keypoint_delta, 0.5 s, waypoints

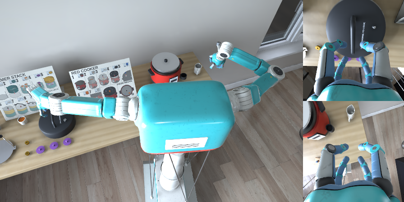R 402 1026 1057, -3 90 43, 74 31 -60, 36, tips 0 -25 123, 24 0 123, 0 25 123, -25 0 123. L -664 1195 804, 0 100 0, 41 0 91, 46, tips 0 30 123, 29 0 123, 0 -30 123, -30 0 123. Base. Camera 1356, -1 80 59, 100 1 0

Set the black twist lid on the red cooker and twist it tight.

R500500500496499503503501498t500500500i500500500m500501500r500500500 L500510501502500504497499496t500500500i500500500m500500500r500500500 B500500500
